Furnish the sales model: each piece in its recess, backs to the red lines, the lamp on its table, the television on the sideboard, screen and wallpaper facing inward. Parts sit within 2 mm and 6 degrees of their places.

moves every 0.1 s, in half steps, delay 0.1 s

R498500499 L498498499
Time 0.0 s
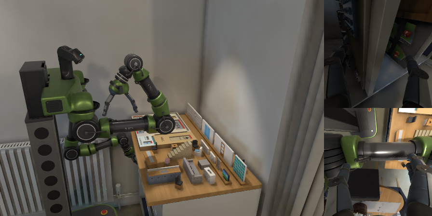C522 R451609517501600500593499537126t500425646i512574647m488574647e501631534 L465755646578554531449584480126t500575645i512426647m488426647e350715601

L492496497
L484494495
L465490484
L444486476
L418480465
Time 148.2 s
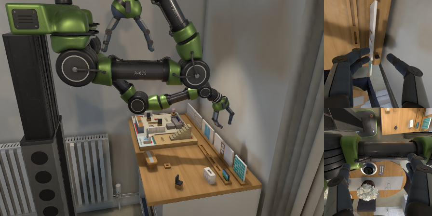C522 R472528451501600500597499523126t500425646i512574647m488574647e524549460 L584642550527596496594475524038t500529646i512474646m488474646e468613551

R497550501e500556500 L497550501e504550501
R497552501e500558500 L499550502e504550501
R497552501e500558500 L497552501e504550501
R497550501e499556502 L497550501e504550501
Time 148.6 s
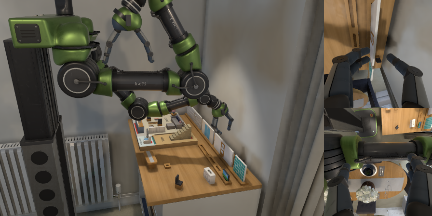C522 R472537451501600500597499523126t500425646i512574647m488574647e524559460 L584651550527596496594475524038t500529646i512474646m488474646e468622551

R497550501e499556502 L497550501e504550501
R496548499e500554500 L497548501e504550501
R494542501e500546500 L497540501e506548502
R496528502 L497526501e506536502
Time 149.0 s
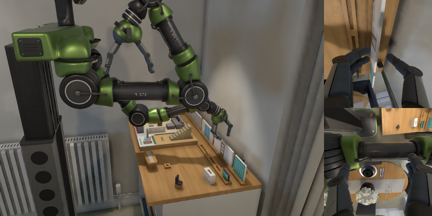C522 R472545451501600500597500523126t500425646i512574647m488574647e524567460 L584660550527596496594475524038t500529646i512474646m488474646e468631551

hold
R497502501
hold
R496500499
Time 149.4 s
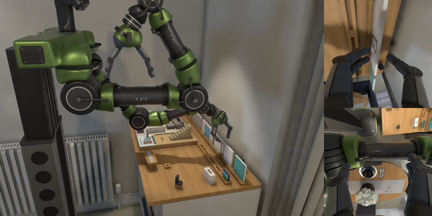C522 R472547451501600500597499523126t500425646i512574647m488574647e524568460 L584661550527596496594475524038t500529646i512474646m488474646e468633551

hold
hold
L497512501
L496524502
L496536502
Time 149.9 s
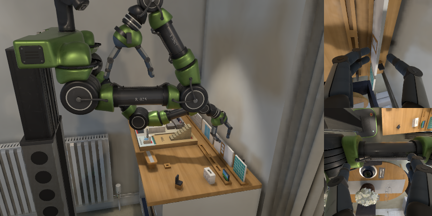C522 R472547451501600500597500523126t500425646i512574647m488574647e524569460 L584662550527596496594475524038t500529646i512474646m488474646e468634551

L496540502498498499500
L497538501
L497532501
L497522501500500500500
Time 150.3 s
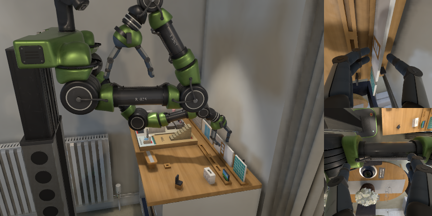C522 R472547451501600500597499523126t500425646i512574647m488574647e524569460 L584669550527596495593475525038t500529646i512474646m488474646e467635551

L497514501
hold
hold
hold
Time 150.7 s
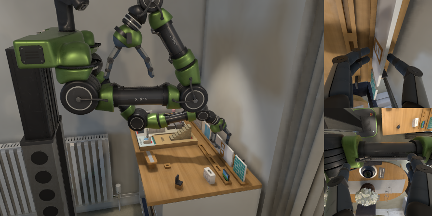C522 R472547451501600500597499523126t500425646i512574647m488574647e524569460 L584672550527596495594475525038t500529646i512474646m488474646e466635551

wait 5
Lt500492500i500504501m500504501
Li500509498m500509498
Lt500492500i500509498m500509498
Lt500494499i500509497m500509497
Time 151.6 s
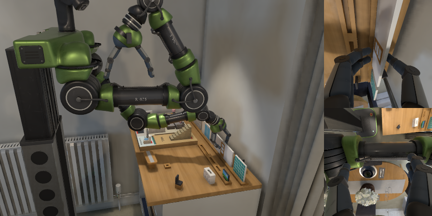C522 R472547451501600500597500523126t500425646i512574647m488574647e524569460 L584672550527596495594475525024t500521646i512481645m488480645e466635551

Li500509497m500509497
Li500509497m500509497
Lt500499500i500509496m500509496
Li500509496m500509496
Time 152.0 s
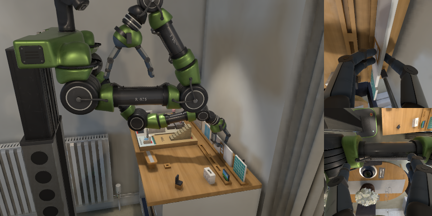C522 R472547451501600500597499523126t500425646i512574647m488574647e524569460 L584672550527596495594475525009t500518645i512492641m488492641e466635551

Li500508496m500508496
Li500508495m500508495
Li500508495m500508495
Lt500498500i500508495m500508495
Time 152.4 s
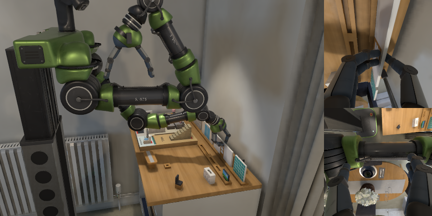C522 R472547451501600500597499523126t500425646i512574647m488574647e524569460 L584672550527596495594475525004t500519646i512499637m488498637e466635551

Lt500496499i500508495m500508495
L496496502t500493499i500507496m500507496
L496486502t500490497i500507496m500507496
L496472502t500488496i500506497m500506497
